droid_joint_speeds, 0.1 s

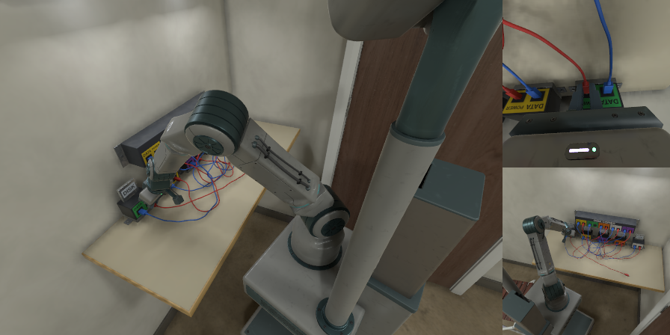R joints -56 35 -40 112 58 18 -40, 590 226 46, 48 12 -87, -26 97 -1, 11. Torso joints 472. Base. Camera -93 442 676, 52 -58 -62, -77 -64 -4

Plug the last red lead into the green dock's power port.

[0.01, 0.08, -0.04, -0.13, -0.05, 0.09, 0.07, 1.00, 0.000, 0.000, 0.000, 0.00]
